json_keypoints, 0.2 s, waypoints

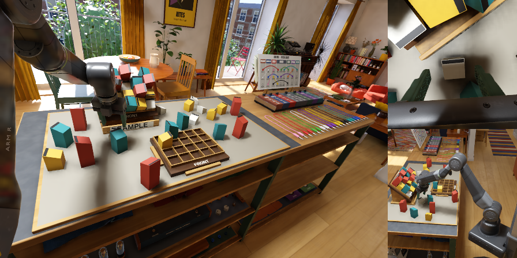R 693 106 96, 26 2 -97, 8 -100 0, 72. Base. Camera 48 -226 515, 86 1 -51, 9 -99 14
{"arm": {"points": [662.4, 102.9, 211.8, 689.7, 151.6, 96.1, 697.1, 60.1, 95.7]}, "base": [0.0, 0.0, 0.000]}

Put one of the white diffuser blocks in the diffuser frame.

{"arm": {"points": [661.3, 102.5, 196.3, 688.0, 150.4, 80.1, 696.1, 59.0, 80.5]}}
